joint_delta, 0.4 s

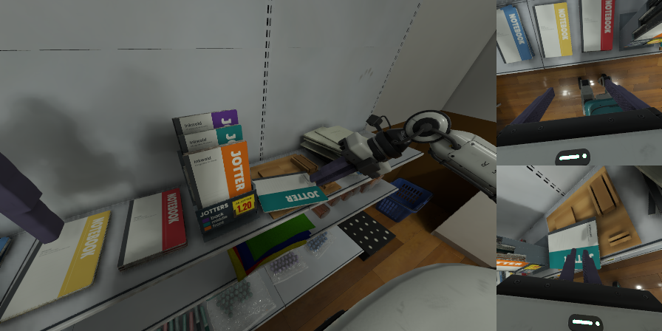R joints 132 113 -115 122 -81 76 47, 388 -408 80, 50 35 -79, -41 -70 -58, 16. L joints 149 39 -109 107 -42 98 -117, 333 166 264, 0 0 -100, 0 -100 0, 128. Torso joints 392. Base. Head -28 36. Camera 147 -41 416, 71 -38 -59, -47 -88 0

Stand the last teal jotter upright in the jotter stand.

R507770487496582383334500 L499500499503498498501500 T501 B500500500 E500500
